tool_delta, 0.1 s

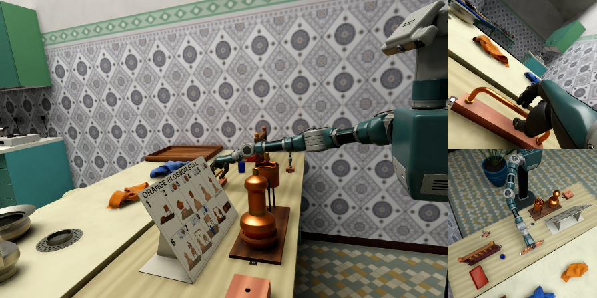R -67 423 1272, -41 90 13, -86 -43 29, 26, tips 15 26 124, 24 67 126, 6 67 125, -10 40 66, -21 39 59. Base. Camera 502, -2 22 98, 100 7 0

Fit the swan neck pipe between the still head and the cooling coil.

R500500500500500500491t500505500i500494500m500495500r500500500l500500500 B500500500
